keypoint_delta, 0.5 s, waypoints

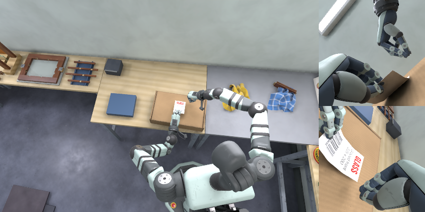R 166 1261 562, -1 100 0, -86 -1 51, 0, tips 13 34 104, 20 41 105, 5 40 105, -9 35 51. L 77 1271 479, 18 58 79, -7 81 -58, 0, tips 13 -35 104, 21 -42 104, 5 -43 104, -8 -37 47. Base. Camera 1397, -4 92 38, 100 4 0

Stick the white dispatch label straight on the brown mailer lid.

R436517509499500501499500500t500504499i500499500m500499499r500500500 L499500500500500500500500500t505476487i494513492m499515490r500501501 B500500500
